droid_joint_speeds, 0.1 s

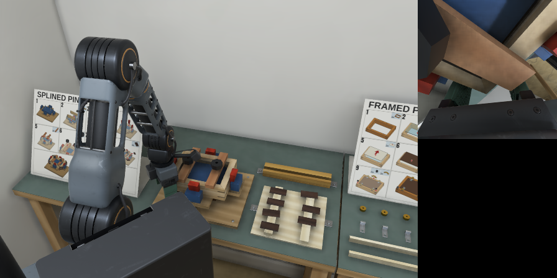R joints 49 25 133 -1 22 48, 271 -243 79, -1 0 -100, -99 11 1, 61. Torso joints 572. Base. Camera -496 62 882, 68 -41 -61, -55 -84 -4

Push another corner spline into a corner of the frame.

[0.00, 0.00, 0.00, 0.00, 0.00, 0.00, 0.30, 0.000, 0.000, 0.000, 0.00]
